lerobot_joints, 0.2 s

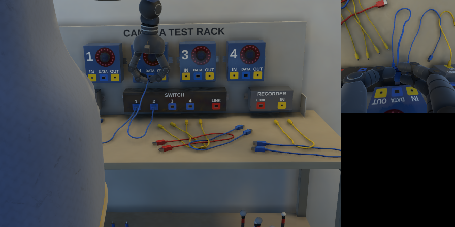R joints 103 37 -116 84 -64 9 58, 920 -284 971, 14 7 -99, 16 98 10, 6, tips 0 -17 158, 15 8 159, -15 15 159. Torso joints 750. Camera -500 -284 1294, 95 -5 -30, -6 -100 -3
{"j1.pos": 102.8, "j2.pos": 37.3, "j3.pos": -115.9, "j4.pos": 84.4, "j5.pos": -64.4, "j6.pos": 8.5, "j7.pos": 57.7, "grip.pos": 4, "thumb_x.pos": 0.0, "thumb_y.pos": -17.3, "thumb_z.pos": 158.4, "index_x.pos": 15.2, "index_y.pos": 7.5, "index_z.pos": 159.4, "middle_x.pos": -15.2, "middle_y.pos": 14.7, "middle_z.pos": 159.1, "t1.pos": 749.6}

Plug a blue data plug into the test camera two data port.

{"j1.pos": 102.5, "j2.pos": 36.3, "j3.pos": -116.2, "j4.pos": 82.1, "j5.pos": -63.9, "j6.pos": 8.8, "j7.pos": 56.5, "grip.pos": 0, "thumb_x.pos": 0.0, "thumb_y.pos": 1.0, "thumb_z.pos": 146.3, "index_x.pos": 15.2, "index_y.pos": -7.6, "index_z.pos": 150.3, "middle_x.pos": -15.2, "middle_y.pos": 0.2, "middle_z.pos": 151.6, "t1.pos": 749.5}
